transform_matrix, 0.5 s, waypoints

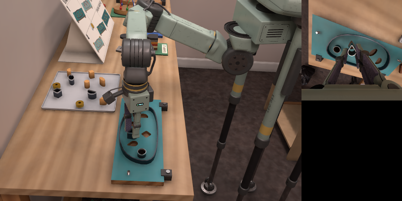R 638 277 76, 0 0 -100, 16 -99 -1, 21. Base. Camera 740 936 687, -17 -78 -60, -98 17 6
matrix: 0.987 0.164 -0.001 0.638 0.164 -0.987 0.005 0.277 -0.001 -0.005 -1.000 0.076; gripper: 0.021
base: 0.000 0.000 0.000

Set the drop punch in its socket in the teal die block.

matrix: 0.986 0.165 -0.003 0.638 0.165 -0.986 0.008 0.278 -0.002 -0.008 -1.000 0.065; gripper: 0.015
